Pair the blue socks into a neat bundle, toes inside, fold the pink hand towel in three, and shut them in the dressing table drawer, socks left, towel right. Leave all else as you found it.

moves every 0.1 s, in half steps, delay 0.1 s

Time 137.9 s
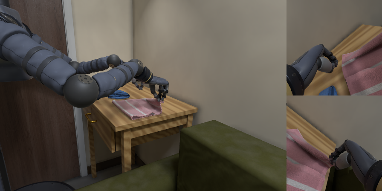C517 R519569470523596514582473551000t515532624i525545624m506546625r490543556l478542551e453536377 L493569520525596510411527464000t515458622i521452625m506455622r490457556l478458551e389545545

Lt500508501i502498501m500495503r500499500l500500501
L502500501r500501502
L514502499499508506500t500507502i501494502m500492502r500501504
L527506498497518512500t500512502i501487502m501483502r500503507l501501504
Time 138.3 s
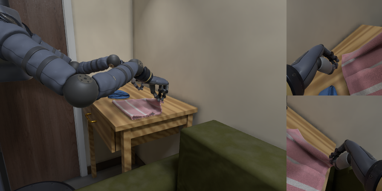C517 R518569470523596514582473551000t515532624i525545624m506546625r490543556l478542551e453536377 L493569520525596510411527464000t515464622i524450625m505451625r490457555l478458550e389545545

L536506498495522516500t500515502i500479501m501479501r500502505l501503507
R500500500 L538506499495524516500t500513500i501481499m501484499r500501507l501502504
L538508499495524516500t500507500i499486499m501489499l500501502
L535510500496522514500i499494499r500500504l500500502
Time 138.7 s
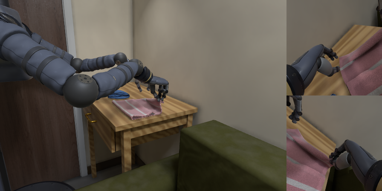C517 R518569470523596514582473551000t515532624i525545624m506546625r490543556l478542551e453536377 L500570519515599504404516478033t515479624i525431627m506430626r490460562l479460556e395539543

L529514499498518511500m500498500
L522520499498512508500t500499501i499501500
L514524499498506503500i500501500l500500501
L507526500499502502500
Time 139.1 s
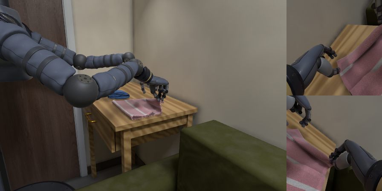C517 R518569469523596514582473551000t515532624i525545624m506546625r490543556l478542551e453536377 L506574519506600501401506492041t515481624i524425626m506425626r490460566l478460558e402533538

L504528500
L503526499l501500501
L500516500
L500506500l500501501
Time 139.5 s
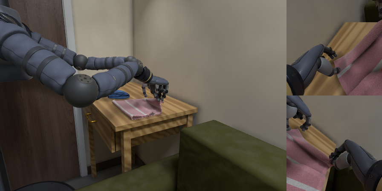C517 R518569470523596514582473551000t515532624i525545624m506546625r490543556l478542551e453536377 L508580519505600500400505492040t515480625i524426626m506425626r490460566l478460559e403534536

hold
hold
hold
L499514497l501500500
L500528496
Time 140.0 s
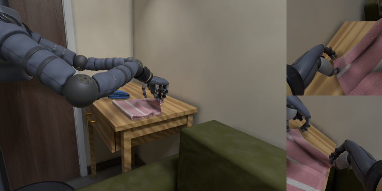C517 R518569469523596514582473551000t515532624i525545624m506546625r490543556l478542551e453536377 L508581519505600500400505492040t515481625i524426626m506425626r490460566l478461560e403534535

L499524497
hold
hold
L500508500t501496500i500505500m500504500
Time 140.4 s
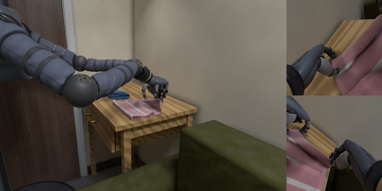C517 R518569469523596514582473551000t515532624i525545624m506546625r490543556l478542551e453536377 L508584518505600500400505492040t514480625i524426626m506425626r490460566l479461560e403535534

Lt501494500i500507500m500506500
L500510500i500507500
Lt501494500i500507500m501506500
L500508500t501494500i500507500m501506500
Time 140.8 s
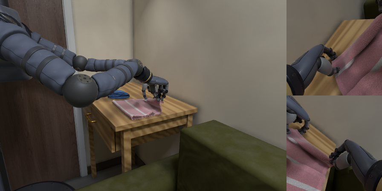C517 R518569469523596514582473551000t515532624i525545624m506546625r490543556l478542551e453536377 L508584518505600500400505492032t514478625i524432626m506431626r490460566l479461560e403535534

Lt501494500i500507500m500506500
Lt501493500i500507500m500506500
Lt501493499i500507499m500506499
L501510503t501493499i500507499m500506499
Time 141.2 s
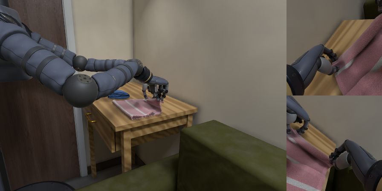C517 R518569469523596514582473551000t515532624i525545624m506546625r490543556l478542551e453536377 L508584518505600500400505492020t514474625i524441626m506438626r490460566l479461560e403535534

Lt501493500i500507500m500506500
Lt501494500
Lt501499500i499507499m500505500
Lt501500499m500507499
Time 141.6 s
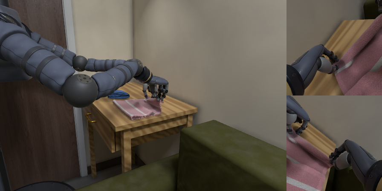C517 R518569469523596514582473551000t515532624i525545624m506546625r490543556l478542551e453536377 L508584518505600500400505492009t514470625i525448626m507443626r490460566l479461560e403535534

Lm500507499
L499508502m499508499
Lt501492499m499505498
L499508502t502480495i498506498m499509495r500500498l500500498
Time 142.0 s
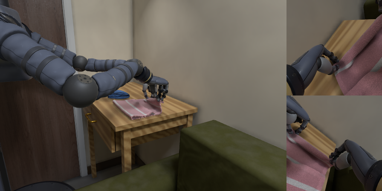C517 R518569469523596514582473551000t515532624i525545624m506546625r490543556l478542551e453536377 L508584518505600500400505492006t514471624i524452625m507448627r490460566l479461560e403535534

Lt504469489i496512495m498513491r500500497l500500497
Lt505467486i495514493m498515490l501500497
Lt505468486i494514493m497514492r500500497l501499497
L500508500r500500497
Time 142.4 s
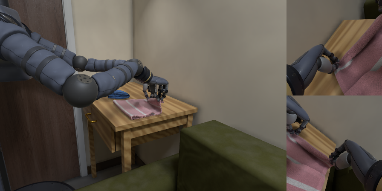C517 R518569469523596514582473551000t515532624i525545624m506546625r490543556l478542551e453536377 L508584518505600500400505492000t514466624i525454624m508451625r490460564l479461557e403535534

Lm498515492r500500497l500500498
Lr500500497l500500498
L499506502t505468486l500500498
L488490504501494494500r500499497l500499498
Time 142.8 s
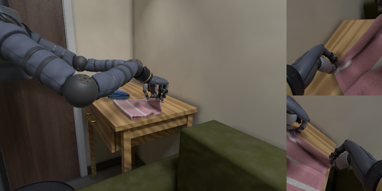C517 R518569469523596514582473551000t515532624i525545624m506546625r490543556l478542551e453536377 L508584518505600500400505492000t513466624i524453625m506452625r491460560l479460554e403535534

R500498500 L476468505503484488500l500499498
R496494500501500498500 L466452503503480483500m498515491
R492490498502500497500 L460448502504480481500r499499498l500499499
R485488494503500495500 L451452496504480481500
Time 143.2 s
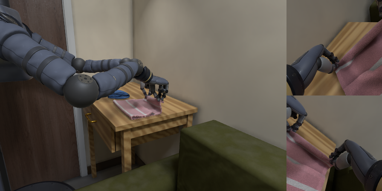C517 R518569470523596514582473551000t515532624i525545624m506546625r490543556l478542551e453536377 L504578518513599503402513483000t513465624i524453625m506452625r491459557l479459552e397539539

R478484489504500493500 L444454492505480480500r499499499l500499499
R470484484506500490500 L435462487507482476500r500498499
R460486481508500486500 L430470484507486476500e449534519
R448496474509500485500 L424486478509490477500e447534515
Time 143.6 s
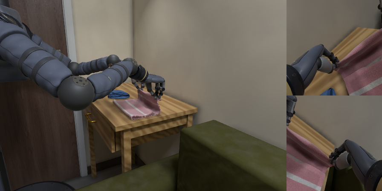C517 R514565467529594517580466550000t515532624i525546624m506547625r490543556l478542551e451537372 L492568517529595510409530470000t513465624i524453625m507451625r490458556l478458551e387547545

R440506469510500483500 L423502473509492477500i494515493m497516491e442538507
R436516467511500481500 L425514469509496477500
R437524465511500481500t504531487 L431522471510500480500
R444528469510500483500 L441530474509500485500t506468486
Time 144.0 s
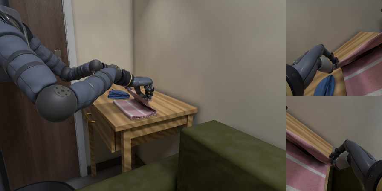C517 R501566462540588525575452547000t515533624i525546624m506547625r490543556l478542551e441541360 L476566511545588517419548467000t513465624i524453624m507452626r490457556l478458551e374555546

R453528474508500486500 L451532480508500486500
R461528479507500488500e456514472 L461530484507500488500e462518498
R469526482506500490500 L467528485506500490500t505468486i494514493e469514498
R482518487t503523491i496494497m499493494r500499502l500499501 L481520493503500495500t504477491i497507497m499508494r500501502l500501501
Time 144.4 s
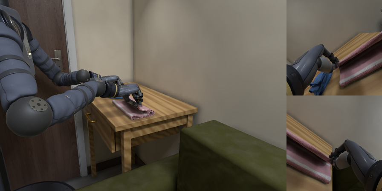C517 R490571456550581531569441543000t515533624i525546624m506547626r490543556l478542551e429545352 L465572506555581522425559470000t513465624i524453625m506452626r490457556l478458551e364561545

R494508494499500497500t501505498i499509501m501510499r500496504l501498503 L494510499t502496498i500491501m500490499r500503504l501501503
Rt500490500i501522501m501521500r500498508l501498507 Lt501512501i500482501m500481500r500503509l501503506
R503502499500502500500t500485501i500519500r500499505l500499505 Lt501516501i499478500m499483500l500502505
Rt500485501i499519499m501517500r500500503 Lt500516501i498483499m499484500r500500505l500501503
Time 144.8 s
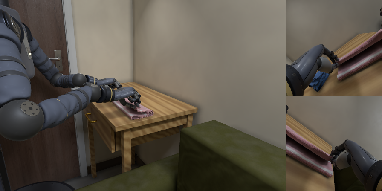C517 R488573455552579532567439542007t515535623i525556626m506557625r490540560l479540554e426546350 L463574505557579522427561471007t515465623i525445626m507442625r490460560l479460554e361562545

R500500500500500500500t500493501i498509500m500508500r500500502l500500502 Lt500507500i499490500m499492500r500500502l500500502
Rt500499500i499503500r500500502 Lt500501500i500497500
Rr500500502 Lr500500501l501500502
Rl501500501
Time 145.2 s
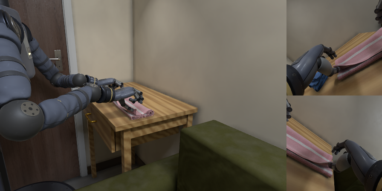C517 R488573455552579532567438542037t515521624i523573625m506573625r490540564l478539558e426547350 L463574505557579523427561471037t515479625i523427625m506427625r490460565l478461558e361562545

Rr500500501
Ll500500501
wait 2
R484496493 L484494493
R467490485 L466486482
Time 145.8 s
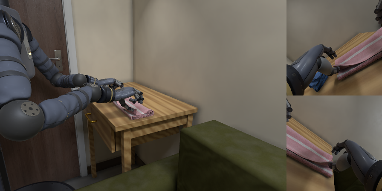C517 R488573454552579532567439542036t515521624i524572625m506573625r490540566l479539559e426547350 L463574505557579523426561471036t515479625i524428625m506427625r490460566l479461560e361562545

R460478481497500505500 L459474478499498506500
R465466481493500512500 L463462480495498513500
R473452486487500522500 L474448485491500523500e532494493
R480442490483500529500 L483442490489500531500e552486491
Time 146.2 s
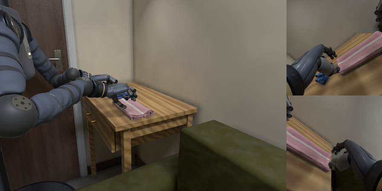C517 R480568450547583529571445544036t515521624i524572625m506573625r490540566l479539559e425542346 L454568500551583521423555469036t515479625i524428625m506427625r490460566l479461560e360564543

R484450495485500526500 L486450492491500527500
R488464497489500519500 L490464494493500519500
R492480498 L493480496496500511500
R498494499498500503500
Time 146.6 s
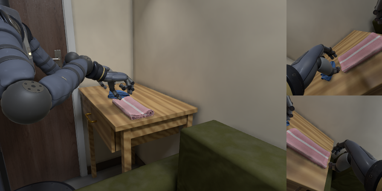C517 R476558449533592520579462548036t515521624i524572625m506573625r490540566l479539559e434534346 L451558498536592515414539466036t515479625i524428625m506427625r490460566l479461560e370561541

hold
hold
R500500500
hold
B497500500
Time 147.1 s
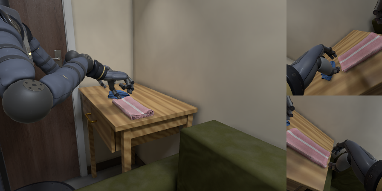C517 R476558449532593520579463549036t515521624i524572625m506573625r490540566l479539559e435534347 L451558498535593514414538466036t515479625i524428625m506427625r490460566l479461560e371561540

B488500500
B475500500
B463500500
B453500500
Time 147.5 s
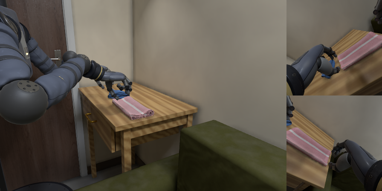C517 R472559447531593520579463549036t515521624i524572625m506573625r490540566l479539559e430534344 L447559496534593514414537465036t515479625i524428625m506427625r490460566l479461560e366561538

B446500499
B441500499
B439500499
B439500500
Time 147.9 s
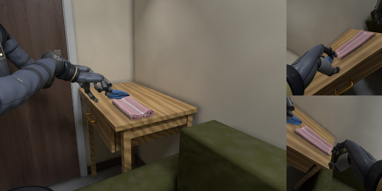C517 R450558436532593520579463548036t515521624i524572625m506573625r490540566l479539559e408534334 L425558486535593514414538466036t515479625i524428625m506427625r490460566l479461560e345561528

B443500500
B450500500
B460500500
B471500500
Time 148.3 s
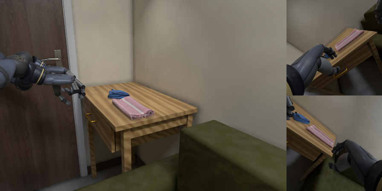C517 R427558425532593520579462548036t515521624i524572625m506573625r490540566l479539559e385534324 L402558475535592514414538466036t515479625i524428625m506427625r490460566l479461560e322561518

B483500500
hold
hold
hold
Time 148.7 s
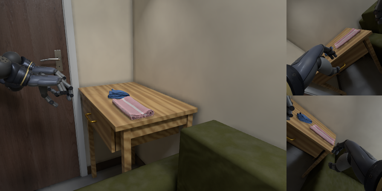C517 R419558422532593520579462548036t515521624i524572625m506573625r490540566l479539559e378534320 L394558471535592514414538466036t515479625i524428625m506427625r490460566l479461560e314561514

hold
hold
hold
hold
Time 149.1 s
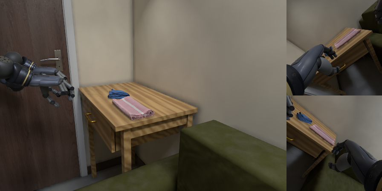C517 R420558422532593520579463548036t515521624i524572625m506573625r490540566l479539559e378534320 L394558472535593514414538466036t515479625i524428625m506427625r490460566l479461560e314561514

hold
hold
hold
R496512523502498497500 L509500512500502500500t500506500i500494500m500494500
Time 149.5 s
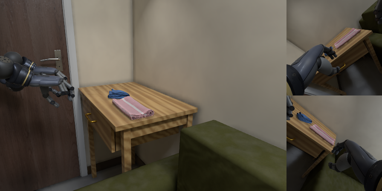C517 R420558422532593520579463548036t515521624i524572625m506573625r490540566l479539559e378534320 L395558472535593514414538466036t515479625i524428625m506427625r490460566l479461560e314561514

R490526548504496493500 L521500527500506500500t500509500i500491500m500491500
R487538569508494491500 L532500540499508502500
R483544583509492489500 L539500549499510502500
R482548589509492489500 L542500551499512502500
